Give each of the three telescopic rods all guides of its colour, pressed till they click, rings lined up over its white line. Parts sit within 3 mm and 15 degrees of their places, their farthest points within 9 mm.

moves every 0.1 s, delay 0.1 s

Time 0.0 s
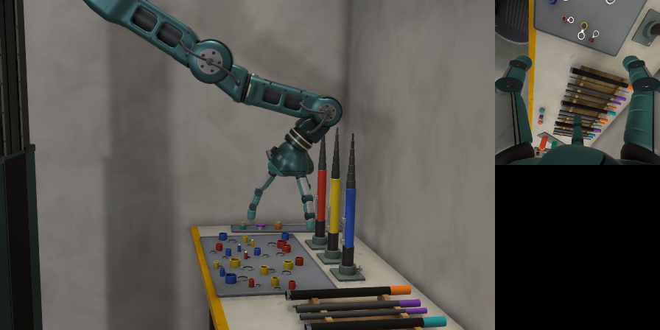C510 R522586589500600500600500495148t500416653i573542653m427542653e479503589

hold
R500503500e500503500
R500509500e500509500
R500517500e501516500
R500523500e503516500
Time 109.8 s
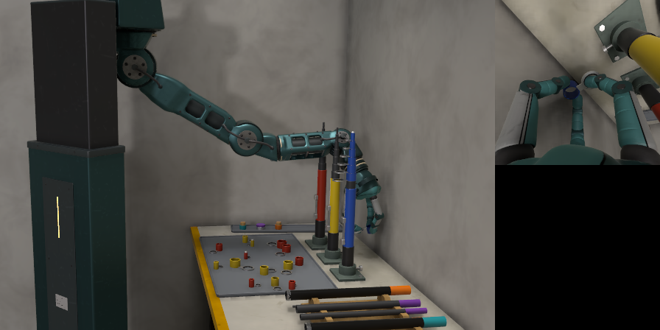C510 R580614670516598506447503585029t500477652i519511651m479512652e496555674

R500479500m507494497e500479500
R500479500m507494497e500479500
R500480500m507494497e500480500
R500481500m507494497e500480500
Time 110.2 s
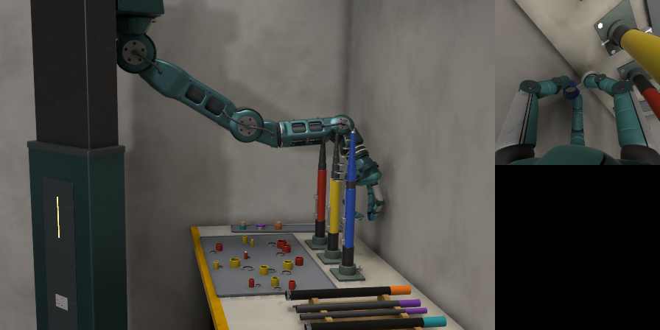C510 R581604670516598506447503585029t500477652i519511651m479512652e496545674

R500480500i498499499m507494497e500480500
R500479500m507494497e500480500
R500480500m507494497e500480500
R500482500m507494497e500480500
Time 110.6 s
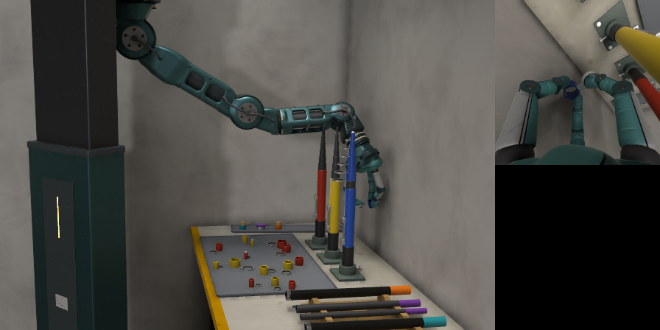C510 R581595670516598506447503585029t500477651i519511651m479512652e496537674

R500481500m507493497e500481500
R499481500m507493497e499481500
R499481500m507493496e500480500
R500483500m507493496e500479500
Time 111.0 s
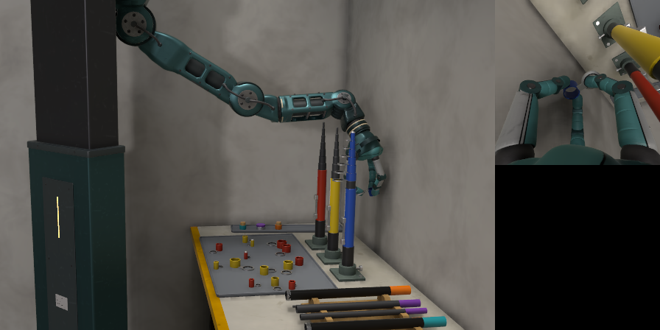C510 R580587670516598506447503585029t500477651i519511651m479512652e496528674

R500488500m507493496e501481500
R500494500m507493497e500489500
Rm507493497
Rm507493497
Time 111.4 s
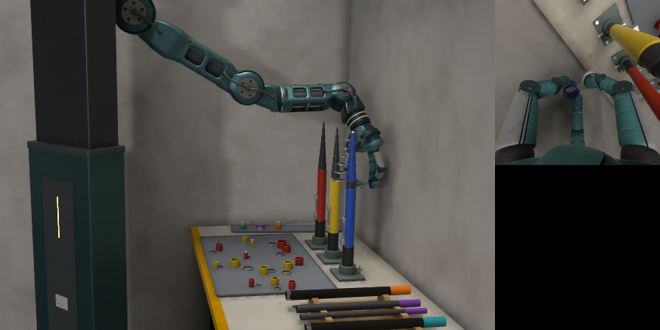C510 R580583670516598506447503585029t500477652i519511651m480512652e496521674

Rm507493496
Rm507493496
Rm507493496
R500497500t500505499i498499500m507493497
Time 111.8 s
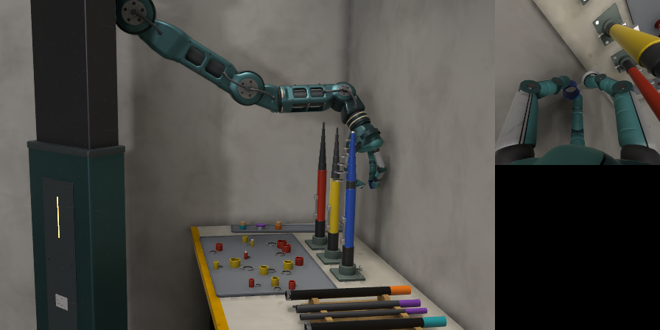C510 R581583670516598506447503585029t500477652i519511651m480512652e496521674

R500493500m507493497
R500486500m507493496
R499478500i498499499m507493496
R499471500m507493496
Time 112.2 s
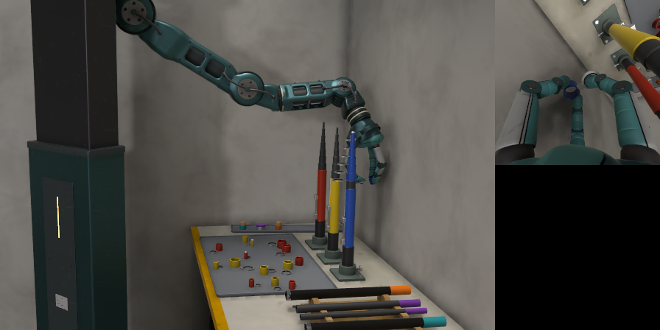C510 R581579670516598506447503585029t500477652i519511652m480512652e496521674

R500467500m507493497
R500464500m507493497
R500463500m507493497
R500459500m507492496
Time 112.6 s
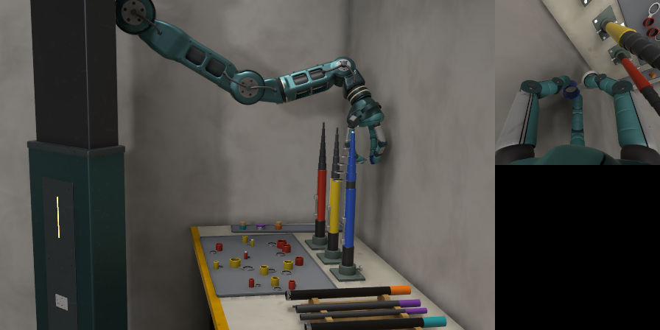C510 R580564670517598506447503585029t500478652i519511651m479512652e497520674

R499452500m507492496
R496448497501502499500m507492496
R491452492504506497500m507492496
R483463485508512493500t500506497m507492496
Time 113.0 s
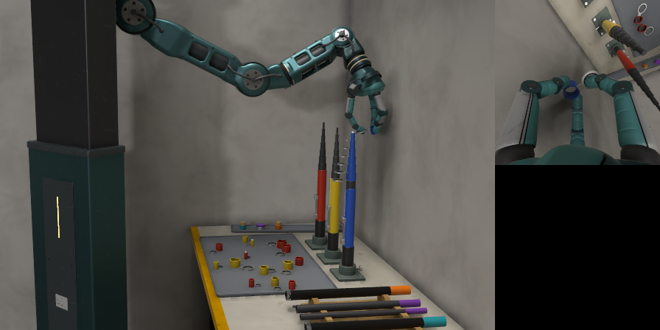C510 R579543670518598507449503586029t500477652i519511651m480512652e500515674

R474479477512518488500t499507497i496498499m508491496
R466493471515522485500i495498498m509491495
R462500469517526484500t499508497i494497498m510490495
R460508470519528483500i495498498m510490495
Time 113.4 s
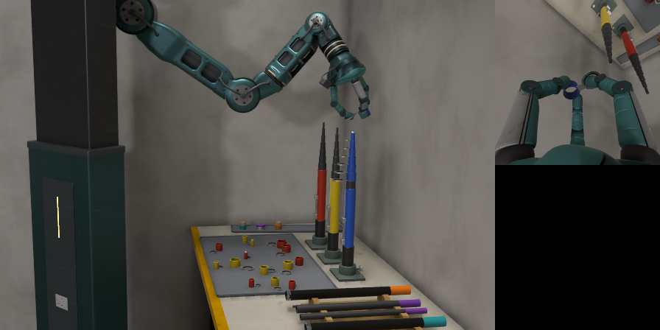C510 R568535659540590517475493596028t500478652i519511651m480512652e494525667

R458517473520530483500i495498498m510490495
R459526476521532485500m510490495
R461534478522533487500i496498498m509490495
R464540481522533490500t499508497m509490495
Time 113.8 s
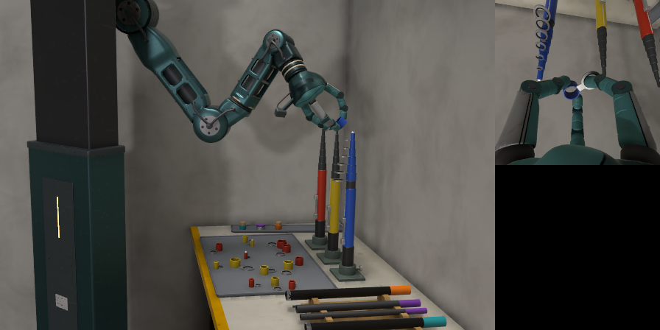C510 R551542648569571517514464592028t500478652i519511651m480512652e475544660

R466543483521532493500t499508497i496498498m509490495
R467544484521532496500t499508497m509490495
R469545485521532498500t499508497m509490495
R470546487521532499500t499508497i496498499m509490495
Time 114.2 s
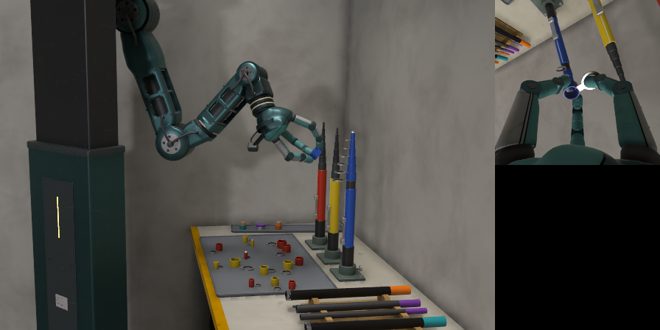C510 R537561640580560501548436560028t500478652i519511651m480512652e451556660

R471548487520533501500t499508497i496499499m509490495
R472548486520533502500t499508497m509490495
R473548486519533503500t499508497m509490495
R473548487518533504500t499508497m509490495
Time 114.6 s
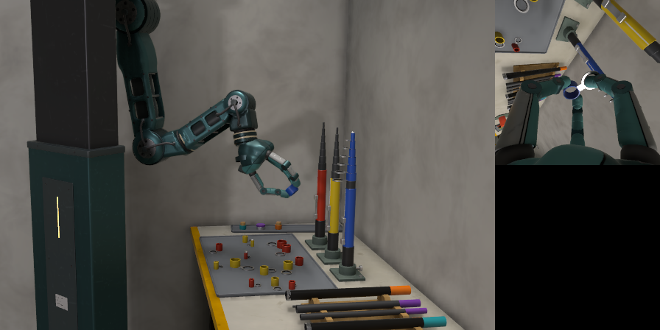C510 R524582634575564481566426510028t500478652i519511651m480512652e436559662

R474549487518533505500t499508497m509490495
R475549486517533506500t499508497m509490495
R476549487516532509500t499508497i496499498m509490495
R476548487516531513500i496499498m509490495
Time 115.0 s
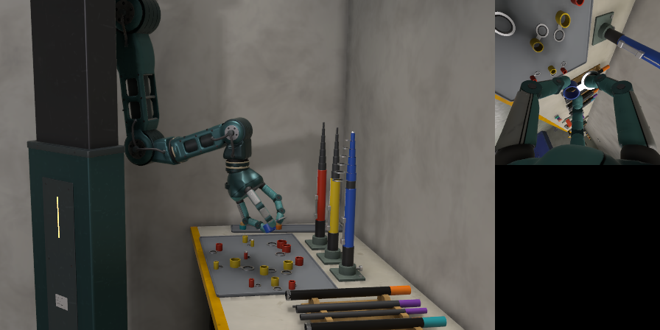C510 R512604627555576466564436458028t500478652i519511651m480512652e431560663

R479544488517528518500i496499498m509490495
R484538490516520522500t499508497i496499499m509490495
R492528494514509523500t499508497i496499499m509490495
R497520497512502521500t499508497i496499499m509490495
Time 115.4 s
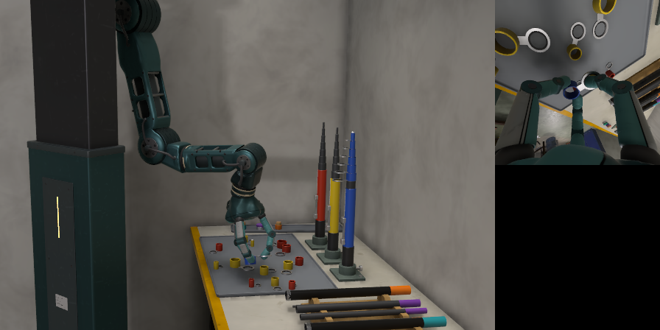C510 R503623623519594473556467424028t500478652i519511651m480512652e441558657

R499515499509499517500t499508497i496499499m509490495
R500511500507498514500t499508497i496499499m509490496
R501507500507497514500t499506497i497500499m507491496
R501505499507497512500t499508497i495499498m509490495
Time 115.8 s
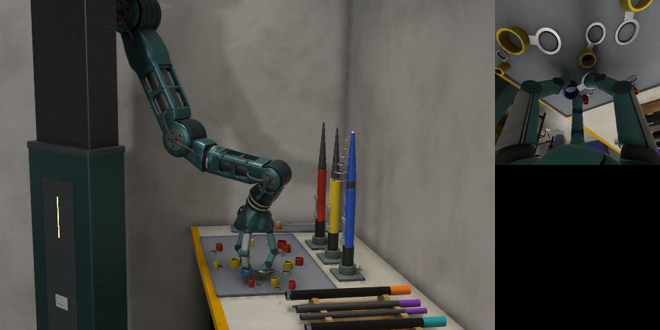C510 R502629623495599485562492422028t500478652i519511651m480512652e458552648

R500503500505499508500i495499498m510489494
R499502500503500504500t500505498i497499499m506493497
Rt500501500i499500500m501499500
Rt500499500i501501500m499501500
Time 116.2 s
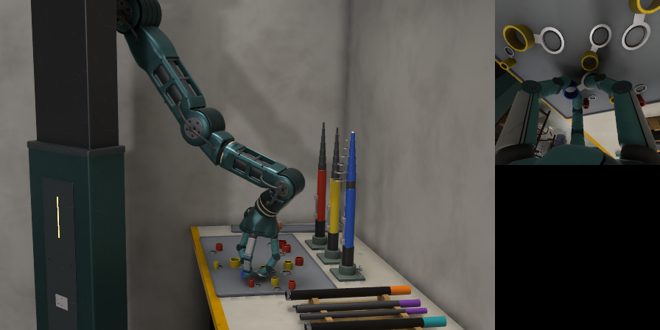C510 R502630623485599492564503423028t500478652i519511651m480512652e470544641

Rt500498500i502501500m499501500
Rt500498500i502501500m499501500
Rt500498500i503502500m498501500
Rt500497500m497502500
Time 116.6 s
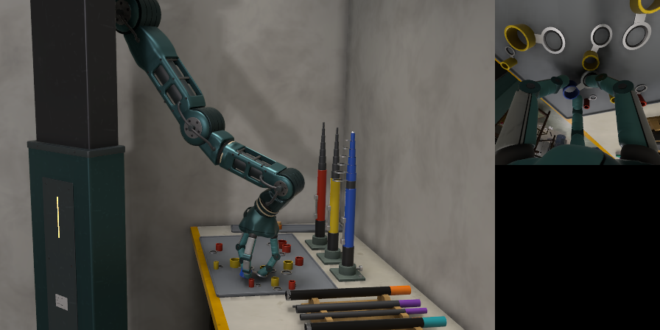C510 R502630623485599492564503423033t500475652i521512651m478513652e470543641

Rm498501500
Rt500497500i502501501
Ri502501501
Ri502501501m499500500
Rt500499500
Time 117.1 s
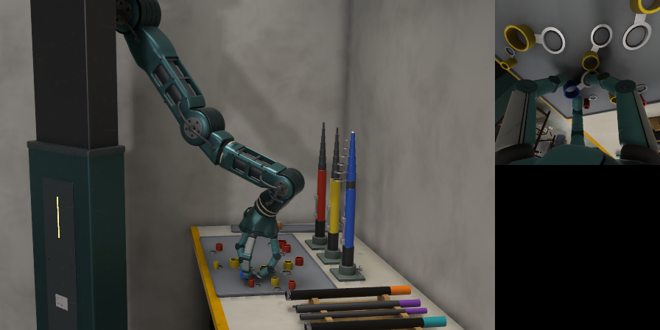C510 R502630623485599492564503423040t500471652i524514652m475514652e470543641

Ri501501500
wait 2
R500499500499500499500
R500499500498500497500
R499498501496501493500
R499495501494502489500
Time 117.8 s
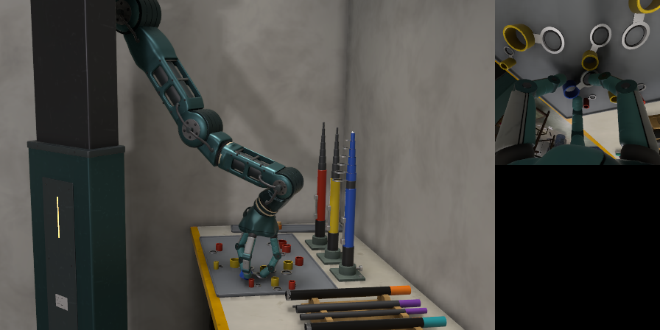C510 R502630623487599490564501423041t500471652i525514652m475515652e468545643

R498492501493502487500
R498489501493504486500
R497484500496511484500
R496481498501519482500
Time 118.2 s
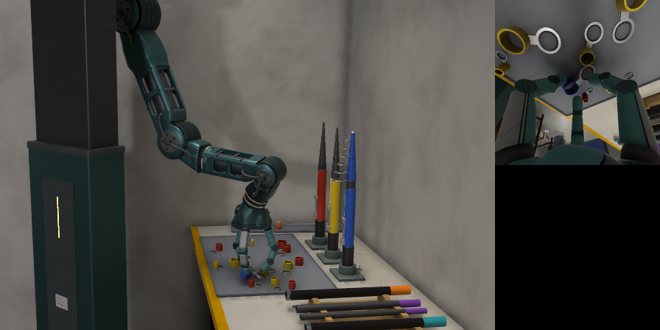C510 R502627623505598481559482422041t500471652i525514652m475515652e452554650

R494484497509528482500
R492488496518535484500
R490492495524538486500
R490495495526538487500
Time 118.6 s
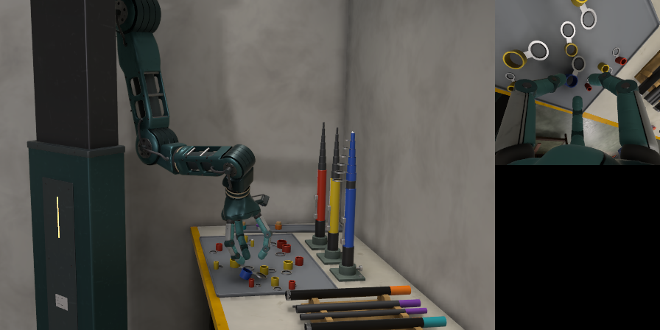C510 R500620622523597488518484403041t500471652i525514652m475515652e439558654

R490498496527538487500
R490500497528537487500
R490502498528537487500
R491503498528536487500
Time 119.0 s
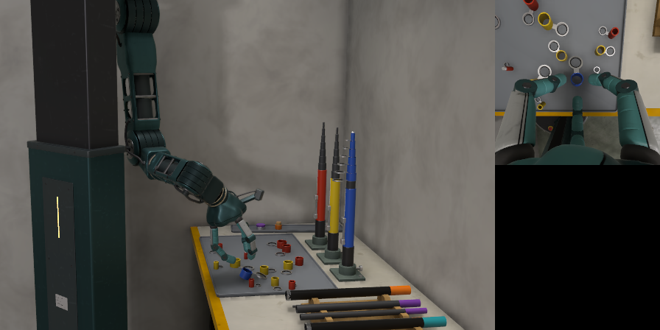C510 R495618621540591509463526411041t500471652i525514652m475515652e431559655

R493505499529536487500
R495507500529535488500
R498510500524529490500
R501511501517521493500
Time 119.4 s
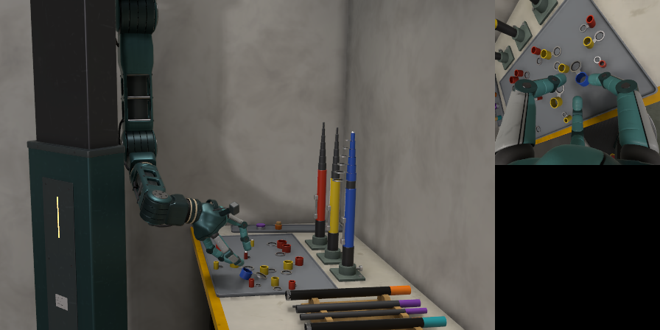C510 R493620620564575518435565461041t500471652i525514652m475515652e426560660

R503508501509511496500
R503505501
hold
hold
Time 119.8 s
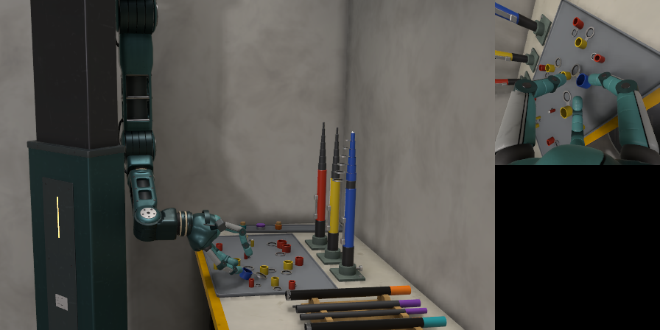C510 R494623621573567516435574486041t500471652i525514652m475515652e426560661

hold
R501501501
R503503501
R505506501
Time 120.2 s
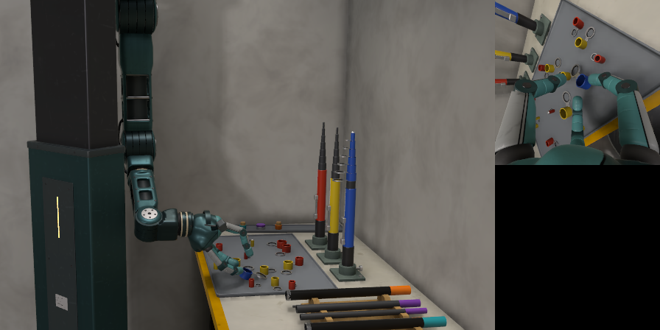C510 R494624621573567516435574486041t500471652i525514652m475515652e426560661

R507508501
R509510501
R508509501500499500500
R506506501
